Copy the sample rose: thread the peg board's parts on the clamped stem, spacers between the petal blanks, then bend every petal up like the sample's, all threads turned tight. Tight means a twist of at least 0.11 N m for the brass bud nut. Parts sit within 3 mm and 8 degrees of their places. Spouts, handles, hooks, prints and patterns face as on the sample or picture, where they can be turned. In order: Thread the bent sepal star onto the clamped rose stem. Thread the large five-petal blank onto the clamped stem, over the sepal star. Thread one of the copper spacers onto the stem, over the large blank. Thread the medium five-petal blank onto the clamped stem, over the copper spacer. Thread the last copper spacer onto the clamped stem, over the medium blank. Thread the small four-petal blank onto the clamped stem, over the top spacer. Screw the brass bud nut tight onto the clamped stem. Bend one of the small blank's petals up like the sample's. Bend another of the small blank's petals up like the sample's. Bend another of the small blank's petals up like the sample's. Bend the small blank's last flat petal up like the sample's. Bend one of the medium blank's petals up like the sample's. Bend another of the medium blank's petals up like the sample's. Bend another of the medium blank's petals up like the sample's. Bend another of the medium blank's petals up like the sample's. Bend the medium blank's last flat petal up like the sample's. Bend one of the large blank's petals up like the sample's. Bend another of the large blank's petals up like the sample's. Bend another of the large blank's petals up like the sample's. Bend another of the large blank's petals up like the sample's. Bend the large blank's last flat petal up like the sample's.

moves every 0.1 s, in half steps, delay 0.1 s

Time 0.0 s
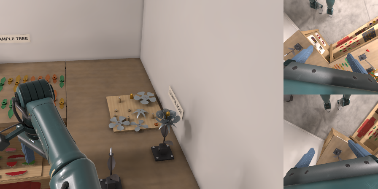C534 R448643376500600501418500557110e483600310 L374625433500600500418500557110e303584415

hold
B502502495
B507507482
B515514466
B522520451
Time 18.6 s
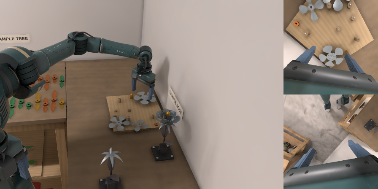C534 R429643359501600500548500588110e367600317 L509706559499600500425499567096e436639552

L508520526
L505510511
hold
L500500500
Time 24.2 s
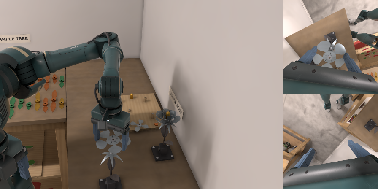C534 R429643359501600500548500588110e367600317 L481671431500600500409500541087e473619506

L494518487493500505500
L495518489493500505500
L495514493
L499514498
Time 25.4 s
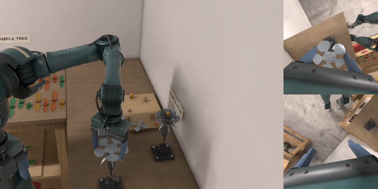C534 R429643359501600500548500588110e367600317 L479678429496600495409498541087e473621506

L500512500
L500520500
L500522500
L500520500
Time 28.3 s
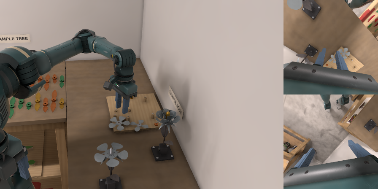C534 R429643359501600500548500588110e367600317 L489677486497600498439500579032e446633545

L564576572502524496500
L566576571501524497500
L566576571501524497500
L564568565501522497500
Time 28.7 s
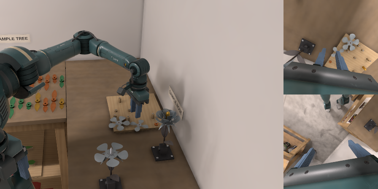C534 R429643359501600500548500588110e367600317 L503694502498600499454500589032e444636547

L561556557501518497500
Re500500500 L560546549501514497500e529494478
L558540543501512497500
L560530539501512497500
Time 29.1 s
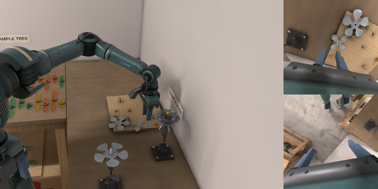C534 R429643359501600500548500588110e367600317 L516706514499600499465500594032e448636544

L555530535502510499500
L544522526501506497500
L529514517501504497500
L516506509
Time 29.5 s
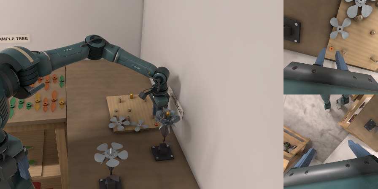C534 R429643359501600500548500588110e367600317 L526712521500600500471500596032e455636538

hold
hold
hold
hold
L498510501
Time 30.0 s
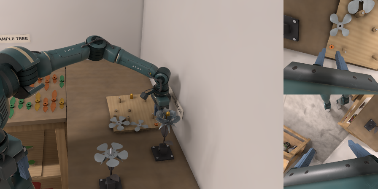C534 R429643359501600500548500588110e367600317 L527712522500600500472500596032e457636536

L497522502
L497536502
L498544501
L500536500
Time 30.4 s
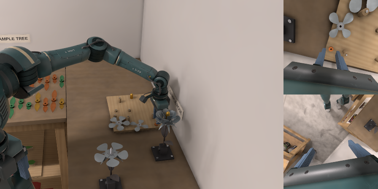C534 R429643359501600500548500588110e367600317 L527718522500600500472500596032e457637536

L501522502500500500477
L500512500
hold
L500502500
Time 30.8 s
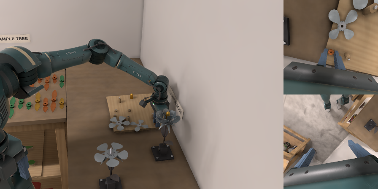C534 R429643359501600500548500588110e367600317 L527723522500600500472500596018e458639534

hold
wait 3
L500488500
L500472500
L501448497
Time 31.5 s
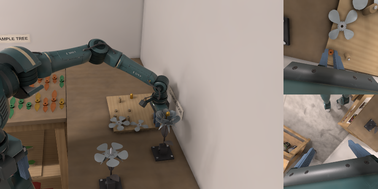C534 R429643359500600500548500588110e367600317 L527722522500600500472500596017e458639535

L502434489
L511440463
L520456433
L524468404501502502500
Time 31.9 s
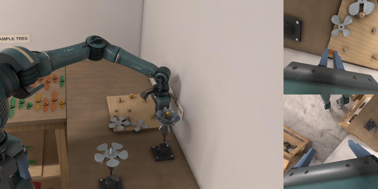C534 R429643359501600500548500588110e367600317 L528710519500600500472500596017e457636536

L520472387500504500500
L498464387e525480466
L475446374
L453416350508510497500
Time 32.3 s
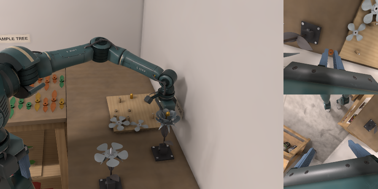C534 R430642361500600500548500588110e368600317 L530706504499600496470503595017e462634531

L495488493509498499500 B500500500
L497492488502500499500
hold
hold
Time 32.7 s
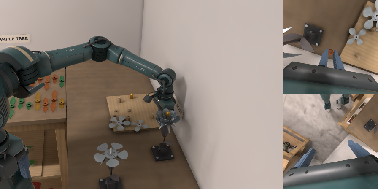C534 R429643359501600500548500588110e368600317 L529705503498600493467506594017e461635532

hold
L499496491
L501496494
L501498497
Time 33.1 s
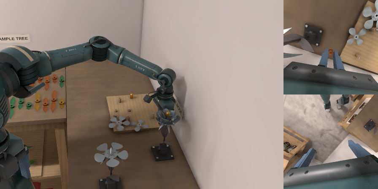C534 R430643360500600500547500588110e368600317 L529705503498600493467506594017e461634532

hold
L500500500
L499498506
L498494518504502499500
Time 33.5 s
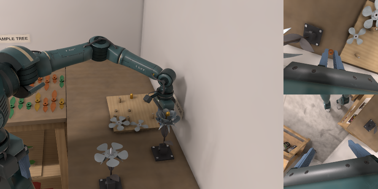C534 R430643359500600500547500588110e368600317 L529705503498600494468505595017e461634532

L497492534506500498500
L494488548508500497500
L481480547508500497500
L462470536506498498500
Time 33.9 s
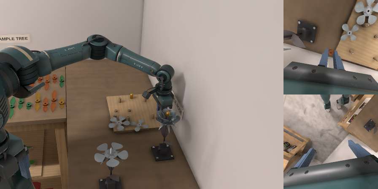C534 R430643359500600500547500588110e368600317 L528702511500600499469501595017e459634534

L437460521
L412448507501498502500
L401442490
L400438471499498503500
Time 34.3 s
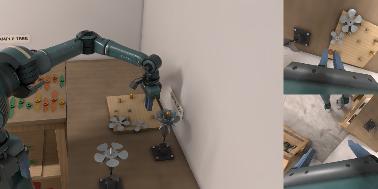C534 R430643359500600500547500588110e368600317 L512693514501600501467499594017e447635545

L413442443499496503500
L431448417
L449456397498498501500
L465462386498498501500
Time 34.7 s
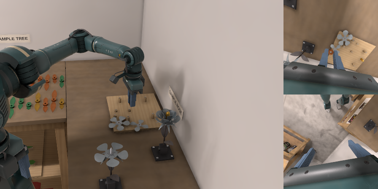C534 R430643359500600500547500588110e368600317 L495680500501600501465499594017e439636550

L472466381
L473468380499498503500e565464446
L476472383e563458440
L477476392500498500500
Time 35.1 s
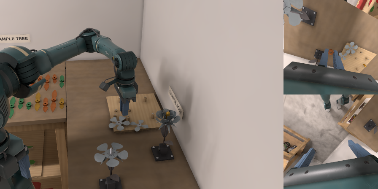C534 R430643359500600500547500588110e368600317 L489673475500600501464499593017e451630541

L478484401
L483488412497498499500
L486492420
L486496423
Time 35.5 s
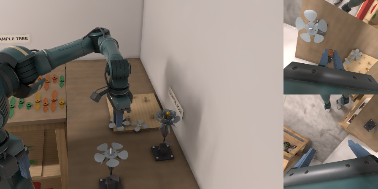C534 R430643359500600500547500588110e368600317 L484670454500600501463499593017e463623527

L487498421500498500500e531476432
L487498424
L489500435
L493502454
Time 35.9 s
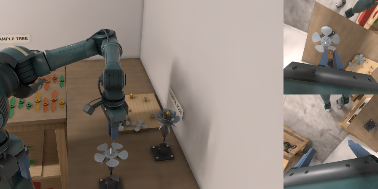C534 R430643359500600500547500588110e368600317 L481669438500600501462499592017e470619513

L496502473
hold
hold
hold
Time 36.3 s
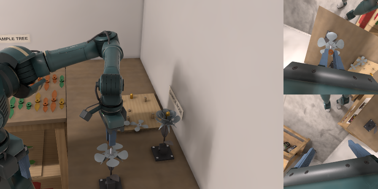C534 R430643359501600500547500588110e368600317 L481670433500600501462499592017e472618507

hold
hold
L501508502
L501516502
L501518502
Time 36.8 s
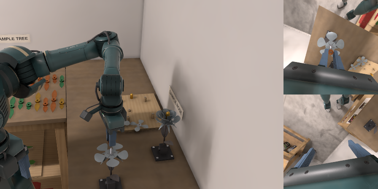C534 R430643359501600500547500588110e368600317 L481671433500600501462499592017e472618507

L501518502
L500518500
L500516500
L500512500
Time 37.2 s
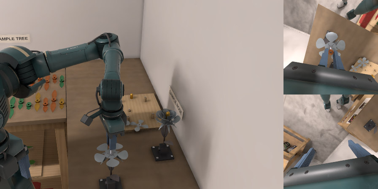C534 R430643359501600500547500588110e368600317 L481675433500600501462499592017e473620507

L500510500
L500508500
hold
L500500500
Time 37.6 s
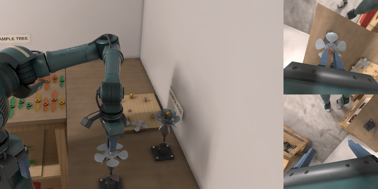C534 R430643359501600500547500588110e368600317 L481677433500600501462499592017e473621507

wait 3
L500510500
L500520500
L500524500
L500522500
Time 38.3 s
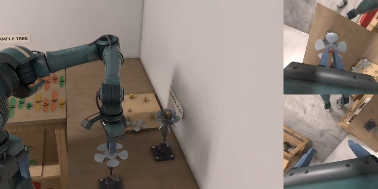C534 R430643359501600500547500588110e368600317 L481679433500600501462499592017e473622507

L500514500
L500506500500500500510
L500500500500500500509
hold
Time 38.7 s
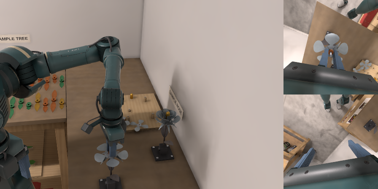C534 R430643359501600500547500588110e368600317 L481682433500600501462499592019e473623507

hold
hold
hold
L500488500
L500474500
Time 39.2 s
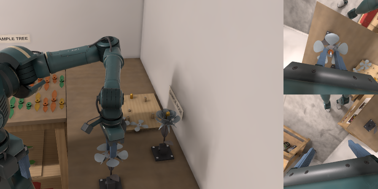C534 R430643359501600500547500588110e368600317 L481682433500600501462499592026e473623507

L501460504500498500500
L500452514500496500500e491476511
L500466539501490497500
L499486566501484497540
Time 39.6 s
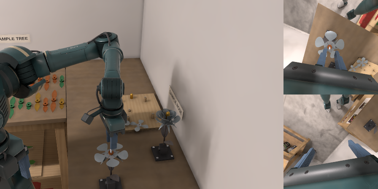C534 R430643359500600500547500588110e368600317 L481673435500600501459499591026e472620508

L501500594499478498540
L501506611501472497540
L500518616502470499540
L500532614502470499540
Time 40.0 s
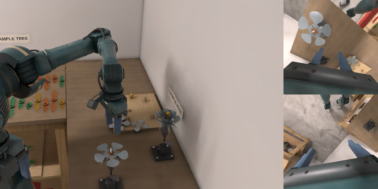C534 R430643360501600500547500588110e368600317 L481673456502600501443501582052e464623526

L501548608502468496540
L501558604502468496500
L500564599503470498500
L500568599503470498500
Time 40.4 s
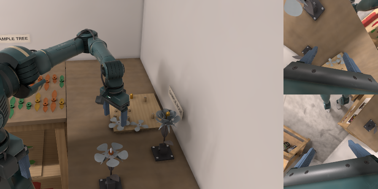C534 R430643359501600500547500588110e368600317 L481684480504600502425502567088e448633544

L500570599502470499500
L501568597501472497500e421528537
L501564589502476496500
L500556575503480498500
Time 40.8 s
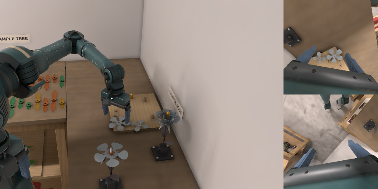C534 R430643359501600500547500588110e368600317 L481699501505600504413502549096e431639554

L499550566502484499500
L500544556502490499500
L499534542502494499500
L501522526
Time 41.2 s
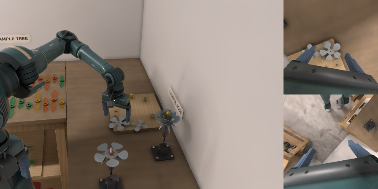C534 R430643359501600500547500588110e368600317 L481709515505600506408503540096e421641558

L500512510500498500500
L499504503
hold
hold
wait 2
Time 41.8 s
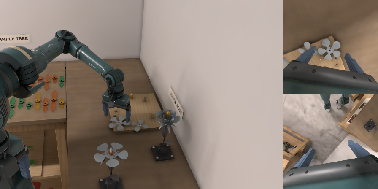C534 R430643359501600500547500588110e368600317 L481712517505600506408503538096e420641558

hold
L502498499
hold
L502500499
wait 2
L499512503
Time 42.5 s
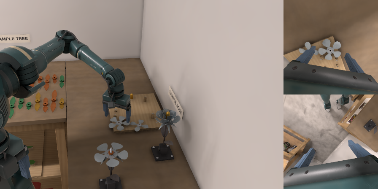C534 R430643359501600500547500588110e368600317 L482712517505600506408503538096e420641558

L499524503499500498500
L502536503e503506498
L502544503
L502536503
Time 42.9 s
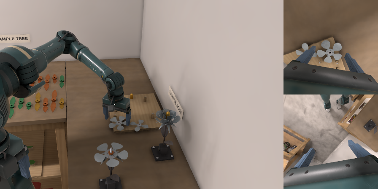C534 R430643359501600500547500588110e368599317 L482718517506600506408503538096e421641558

L501524502500500500467
L500512500
L500504500
hold
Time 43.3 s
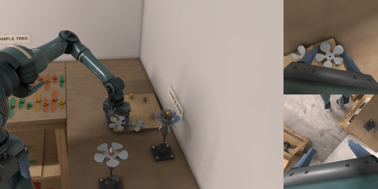C534 R430643359500600500547500588110e368599317 L482722518506600506408503538077e423641557

hold
hold
L500490500
L500474500
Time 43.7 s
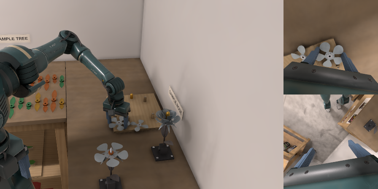C534 R430643359501600500547500588110e368599317 L482722518506600506408503538071e423641557

L499452498500500500490
L498438494498498501500
L500430478498494501500
L501430456498490501500e518504495
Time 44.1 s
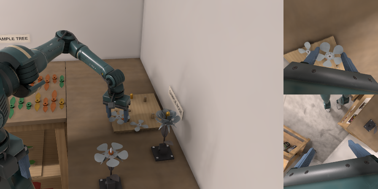C534 R430643359501600500547500588110e368599317 L482711517506600505407504537071e420641558

L502434428499484503500e546502486
L500436408499480503500
L499436399498478501500
L499438399497478502500
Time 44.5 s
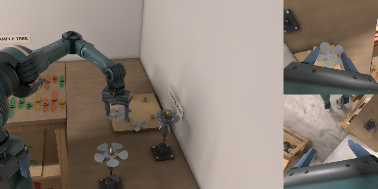C534 R430643359501600500547500588110e368599317 L482696500504600505403503525070e429640555

L499436399497476502500
L499436399497476502500
L499442399497478502500
L499448399497478502500
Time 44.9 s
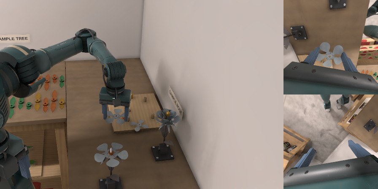C534 R430643359500600500547500588110e368599317 L482683478502600504400501508070e446633546

L499458406497480502500
L501470417496484501500
L501480424497486499500
L500486425498486501500
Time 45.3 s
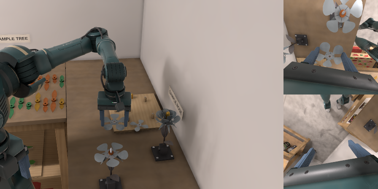C534 R430643359500600500547500588110e368599317 L481675459500600502400500494070e460625531

L498492423498488501500
L500496425497488499500
L499498428497488499500e525480437
L499500431497490499500
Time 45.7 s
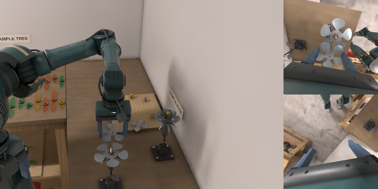C534 R430643359500600500547500588110e368599317 L481673442499600501401499484070e468621517

L500500447498494501500
L501500466498496501500
L500500486
hold
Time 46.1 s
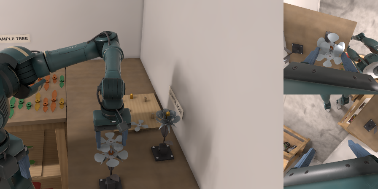C534 R430643359501600500547500588110e368600317 L481673432499600500402499480070e472618507

hold
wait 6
L501504497
L502506492503498501500
L503508486
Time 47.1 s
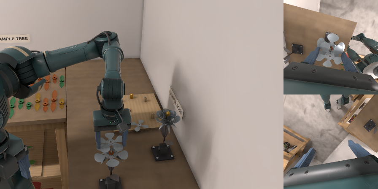C534 R430643359501600500547500588110e368600317 L481673432499600500402499480070e472618506

L501508487
L501508494
L502510499
L502514499
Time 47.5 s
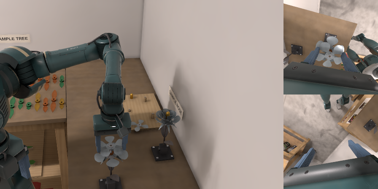C534 R430643359501600500547500588110e368600317 L481675430498600501402499479070e473619503

L500514500
hold
hold
hold
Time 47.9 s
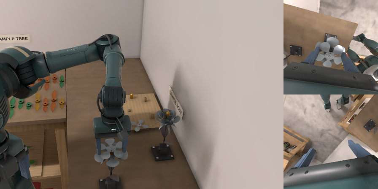C534 R430643359501600500547500588110e368600317 L482678430498600501402499479070e473620503

L500508500
L500516500
L500518500
L500516500
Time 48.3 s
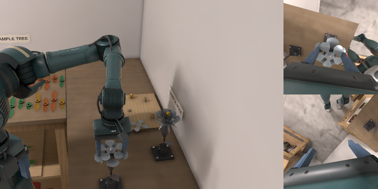C534 R430643359501600500547500588110e368600317 L482680430498600501402499479070e474620503

L500510500
L500504500500500500516
hold
hold
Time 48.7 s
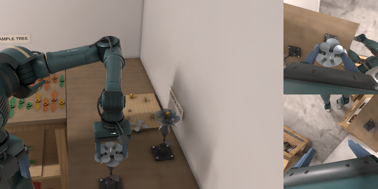C534 R430643359501600500547500588110e368600317 L482681429498600501402499479077e474621503

hold
hold
hold
L500488500
L500474500
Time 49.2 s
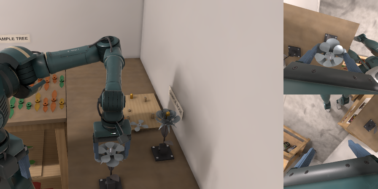C534 R430643359501600500547500588110e368600317 L482681430498600501402499479086e474621503

L500460507500498500500
L500456517500496500500
L503470544498492501500
L505490571501488502460e478504566
